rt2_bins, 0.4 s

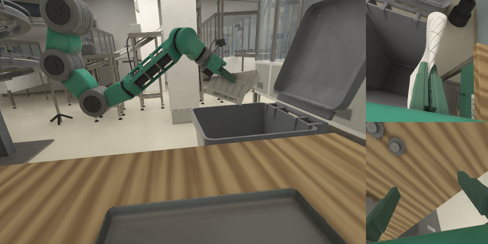R 472 68 1138, -1 3 -100, -54 -84 -2, 104. L 25 786 1041, -5 78 -63, 100 6 -1, 2. Camera 744 531 1157, -94 6 -33, 9 99 -6

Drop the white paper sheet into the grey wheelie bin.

0 128 128 128 128 128 128 0 67 172 109 131 128 162 255
